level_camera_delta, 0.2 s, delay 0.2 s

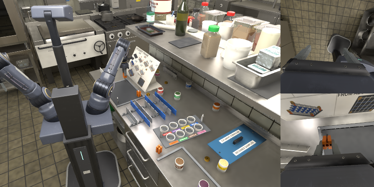R -154 911 1574, 0 100 1, 50 0 -87, 27. L -895 754 1123, 0 100 1, 85 0 52, 110. Base. Camera 1009, 0 59 81, 100 0 0

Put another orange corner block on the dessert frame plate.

R500510500500500500490 L500500500500500500500 B500500500
